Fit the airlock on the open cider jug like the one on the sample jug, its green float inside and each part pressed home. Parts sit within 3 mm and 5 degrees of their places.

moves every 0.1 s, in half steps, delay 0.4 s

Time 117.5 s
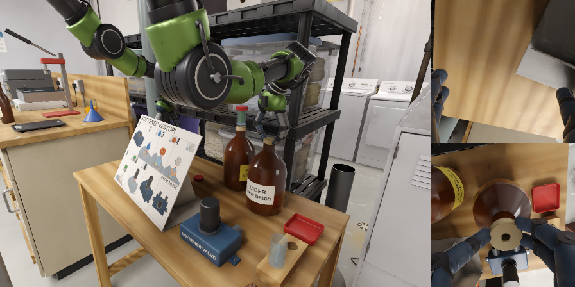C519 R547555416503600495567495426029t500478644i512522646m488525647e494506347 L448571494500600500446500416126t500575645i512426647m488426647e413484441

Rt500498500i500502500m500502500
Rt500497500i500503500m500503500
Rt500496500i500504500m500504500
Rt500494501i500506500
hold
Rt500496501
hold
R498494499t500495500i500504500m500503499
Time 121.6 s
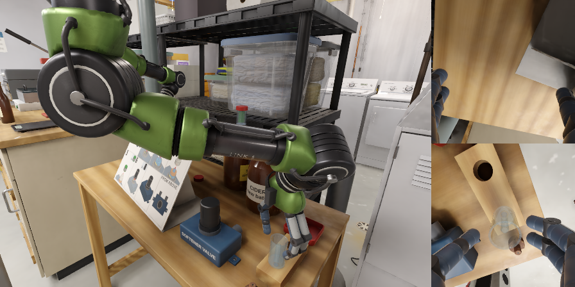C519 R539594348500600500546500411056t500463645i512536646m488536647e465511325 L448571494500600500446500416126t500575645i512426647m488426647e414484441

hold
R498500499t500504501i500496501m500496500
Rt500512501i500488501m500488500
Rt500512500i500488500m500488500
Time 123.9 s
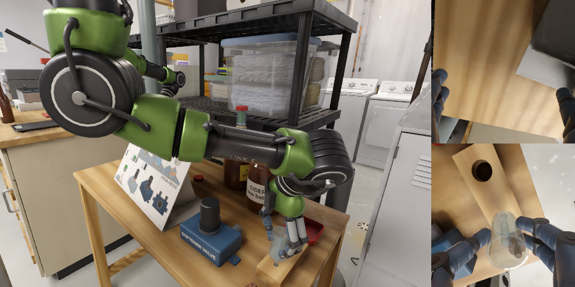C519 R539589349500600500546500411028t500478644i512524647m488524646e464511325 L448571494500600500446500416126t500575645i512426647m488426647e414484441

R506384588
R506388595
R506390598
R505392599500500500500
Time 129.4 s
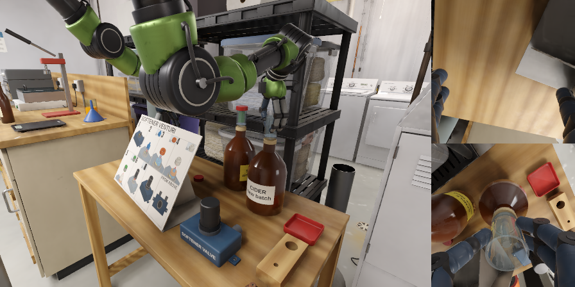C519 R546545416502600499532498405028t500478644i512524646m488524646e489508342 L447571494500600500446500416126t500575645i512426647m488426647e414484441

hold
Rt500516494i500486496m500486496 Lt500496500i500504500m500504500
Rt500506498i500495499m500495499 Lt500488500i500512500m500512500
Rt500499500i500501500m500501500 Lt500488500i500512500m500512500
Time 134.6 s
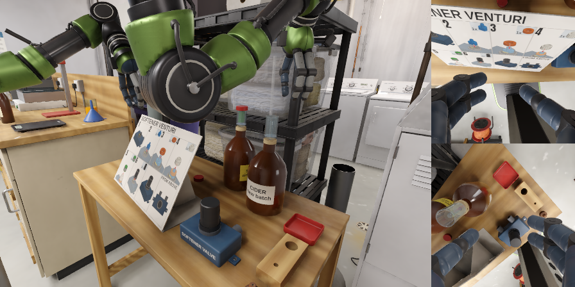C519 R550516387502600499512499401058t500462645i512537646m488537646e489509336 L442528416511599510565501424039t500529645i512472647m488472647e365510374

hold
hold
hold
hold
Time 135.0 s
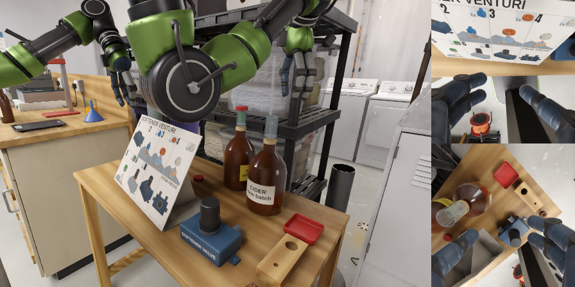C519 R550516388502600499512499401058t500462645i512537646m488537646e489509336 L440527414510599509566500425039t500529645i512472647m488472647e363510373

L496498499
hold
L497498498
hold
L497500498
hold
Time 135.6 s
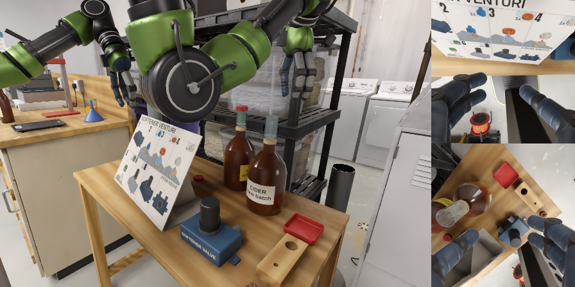C519 R550516388502600499512499401058t500462645i512537646m488537646e489509336 L439527413510599509566500425039t500529645i512472647m488472647e363510372

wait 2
B507498499
B518494497
B530490494
B540487493
R511506508 B549485491
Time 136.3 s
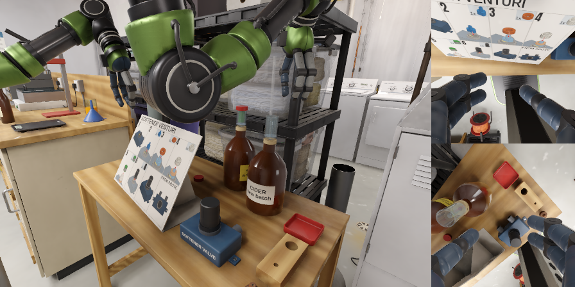C519 R550516388502600499512499401058t500462645i512537646m488537646e490509336 L440527414510599509566500425039t500529645i512472647m488472647e363510373

B554483490
B554483490
B551484491
B544486492
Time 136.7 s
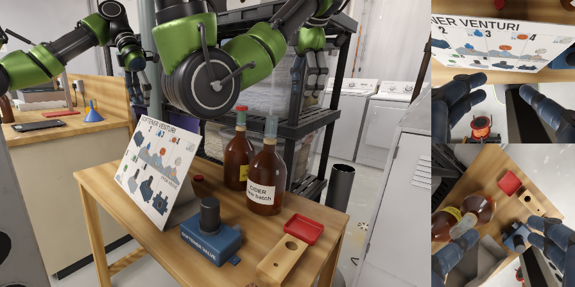C519 R564516395502600499510499400058t500462645i512537646m488537646e503509345 L454527424510599509564500423039t500529645i512472647m488472647e377510384

B535489494
B524492496
B512496498
hold
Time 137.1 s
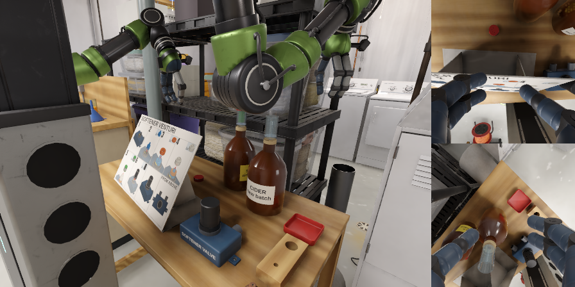C519 R584516407501600499507499400058t500462645i512537646m488537646e520509357 L475527438510599508562500422039t500529645i512472647m488472647e395510400

hold
hold
hold
hold
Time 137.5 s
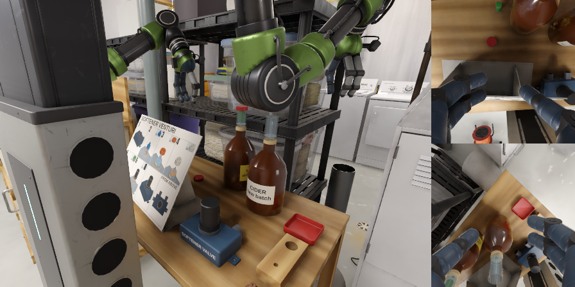C519 R590516409501600499506499400058t500462645i512537646m488537646e525509361 L480527441510599508561500421039t500529645i512472647m488472647e400509404

hold
hold
hold
hold
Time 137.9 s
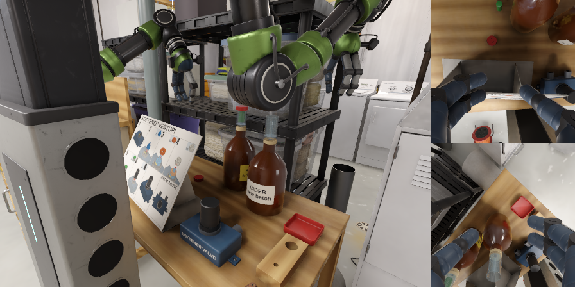C519 R589516409502600499506499400058t500462645i512537646m488537646e526509361 L480527441510599508561500421039t500529645i512472647m488472647e401510404

hold
hold
hold
R499524497 L508516513497492501500
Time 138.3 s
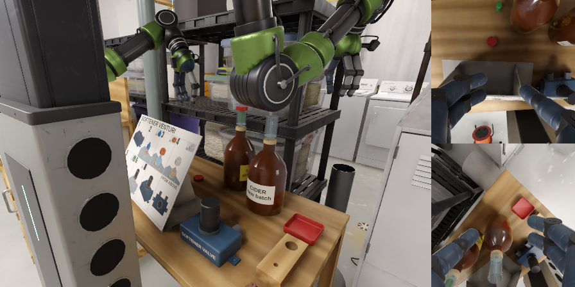C519 R589516409502600499506499400058t500462645i512537646m488537646e526509361 L480527441510599508561500421039t500529645i512472647m488472647e401510404

R498550492500498500500 L516534526496482502500
R500582486 L527556545492470504500
R500604483502496501500 L534572557489462505500
R501622481502496501500 L542582567488458504500
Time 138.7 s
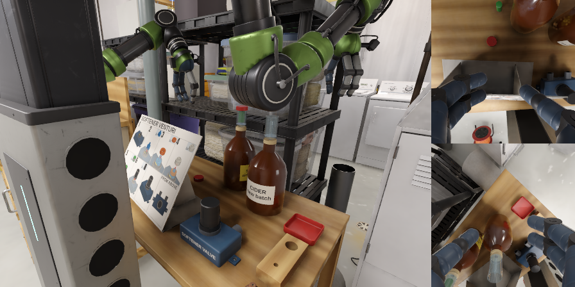C519 R589517409502600499506499400058t500462645i512537646m488537646e525509361 L480527441510599508562500421039t500529645i512472647m488472647e401510404

R500634478502496501500 L544588571487454505500
R500640478500496500500 L546590575488452504500
R498642477500496500500 L546592575488452504500
R498642477500496500500 L547594573486452503500
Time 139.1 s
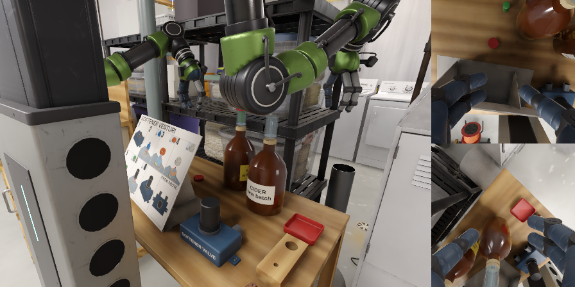C519 R589534407501600499508499400058t500462645i512537646m488537646e519511357 L486539451506600503577498436039t500529645i512472647m488472647e406511407

R498640477500496500500 L548594571486452503500
R497632479500496500500 L548594571487452501500
R498620482501496498500 L548594569487452501500
R498598484501496498500 L550596565486454503500
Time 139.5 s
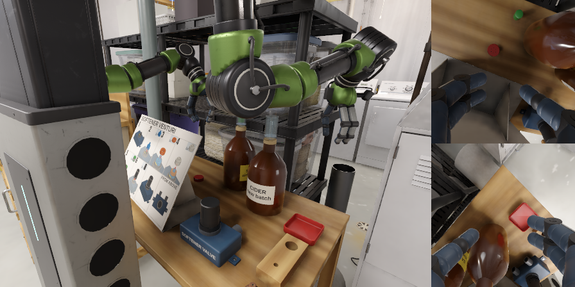C519 R590553404500600499510499401058t500462645i512537646m488537646e513511354 L493552461503600497589496455039t500529645i512472647m488472647e413511412

R499578487 L551598561484454502500
R500548490 L553602553483454503500
L555604544483454503500
R498508496 L554602531485456504500
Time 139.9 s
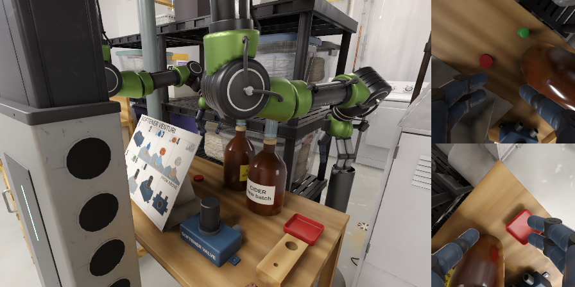C519 R590575401500600500513500401058t500462645i512537646m488537646e511512353 L502569473503599489598495483039t500529645i512472647m488472647e420512420

L551598520485460504500
L544584510488468504500
L537566503489474502500
L522542500
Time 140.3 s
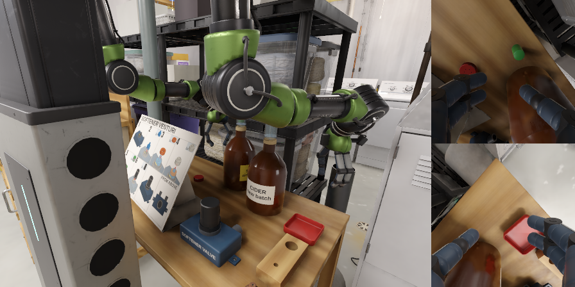C519 R590579400500600500513500401058t500462645i512537646m488537646e512512353 L509583479504598481600497505039t500529645i512472647m488472647e430510429

L511522498497490501500
hold
hold
R497498501 L498498499
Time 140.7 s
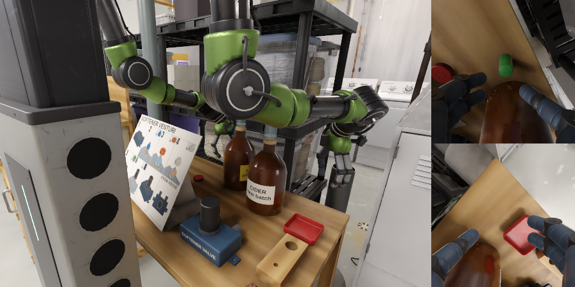C519 R590580400500600500513500401058t500462645i512537646m488537646e511512353 L516595480505597475598500520039t500529645i512472647m488472647e438507436

hold
L498500499
L498516499
L499534497
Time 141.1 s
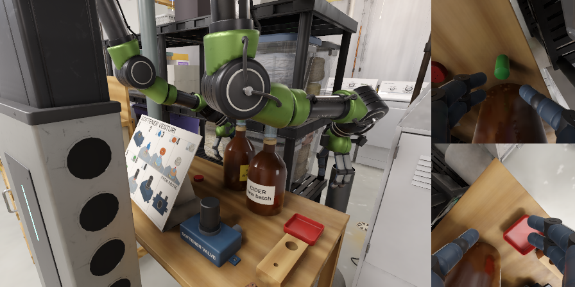C519 R590580400500600500513500401058t500462645i512537646m488537646e511512353 L516596480506597475598500522039t500529645i512472647m488472647e438507436

L499544497
L499546497
L498538499
L497530498
hold
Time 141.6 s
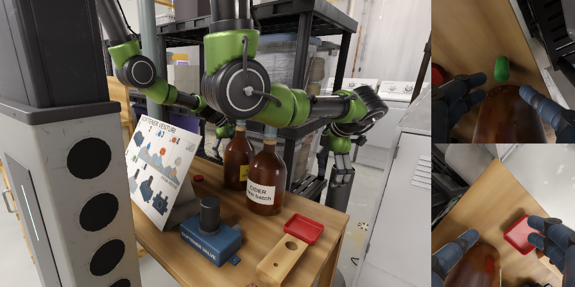C519 R590580400500600500513500401058t500462645i512537646m488537646e511512353 L516600480505597475598500522039t500529645i512472647m488472647e440506438

L497508498
hold
Lt500496500i500505500m500505500
Lt500489500i500513500m500513500
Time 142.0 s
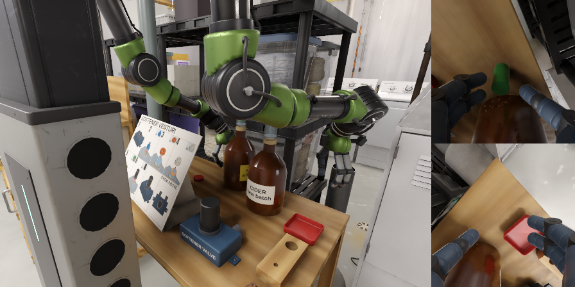C519 R590580400500600500513500401058t500462645i512537646m488537646e511512353 L516606480505597475598500522039t500529645i512472647m488472647e443505440

Lt500489500
Lt500488500i500512499m500512499
Lt500497499i500503499m500503499
Lt500495498i500505498m500504498
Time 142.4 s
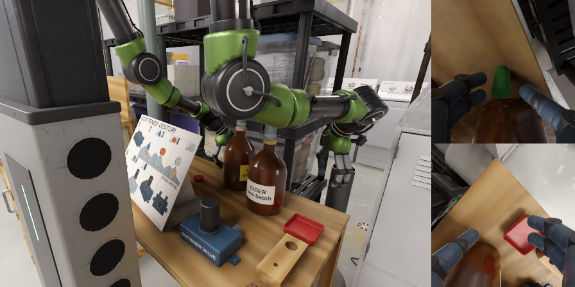C519 R590580400500600500513500401058t500462645i512537646m488537646e511512353 L516606480506597475598500522035t500527645i512474647m488474647e443504440

Lt500492496i500507497m500507497
Lt500491497
Li500507498
hold
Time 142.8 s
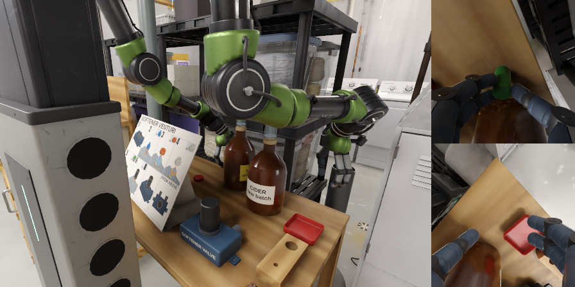C519 R590580400500600500513500401058t500462645i512537646m488537646e511512353 L516606480506597475598500522016t500518645i512484647m488484647e443504440

hold
L498482499
L498462499
L501434498501502498500
